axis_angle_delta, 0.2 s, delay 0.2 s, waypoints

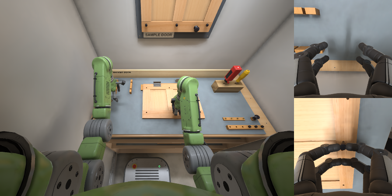R 436 -193 66, 0 -1 -100, -100 0 0, 8, tips 18 -12 130, 18 13 130, -18 2 128, -18 -9 128. L 535 216 102, 0 0 -100, -100 0 0, 69, tips 19 42 147, 18 -43 146, -18 -43 147, -18 42 146. Base. Head 0 56. Camera 104 0 707, 56 0 -83, 0 -100 0

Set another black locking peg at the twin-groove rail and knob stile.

right position: 0.2 4.4 -1.0; rotation: 0.95 -0.12 -0.28 0.9; gripper: 0.0; thumb: 0.1 0.9 -0.4; index: 0.0 -1.4 -0.8; middle: 0.0 -0.8 -0.5; ring: 0.0 0.8 -0.6
left position: 0.1 0.0 0.0; gripper: 6.8; thumb: 0.0 0.0 0.0; index: 0.0 0.0 0.0; middle: 0.0 0.0 0.0; ring: 0.0 0.0 0.0
base: 0.0 0.0 0.0
